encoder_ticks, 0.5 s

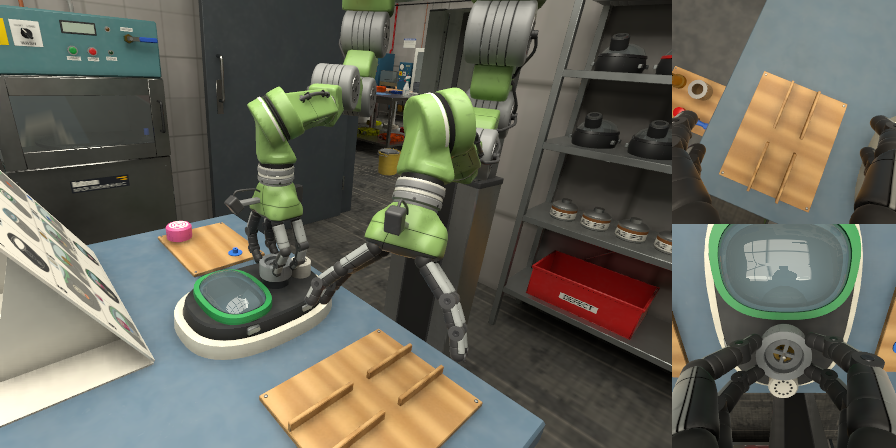R joints -36 24 64 3 36 -110 155, 522 124 93, 0 0 -100, 11 -99 0, 42, tips 18 -29 146, 18 29 146, -18 29 146, -18 -29 146. L joints 26 -23 81 55 148 103 -122, 537 418 145, 41 20 -89, 43 -90 0, 126, tips 18 90 136, 18 -90 137, -18 -90 136, -18 90 137. Torso joints 756. Base. Camera 819 675 435, -57 -72 -39, -80 59 6
1637,2324,2772,2078,2452,793,3814,42,18,-29,146,18,29,146,-18,29,146,-18,-29,146,2341,1782,2970,2671,3731,3220,659,126,18,90,136,18,-90,137,-18,-90,136,-18,90,137,756,0,0,2048

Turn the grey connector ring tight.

1638,2327,2774,2072,2450,797,3841,44,18,-30,146,18,30,146,-18,30,146,-18,-31,146,2340,1782,2970,2671,3731,3219,659,126,18,90,136,18,-90,137,-18,-90,137,-18,90,137,756,0,0,2048
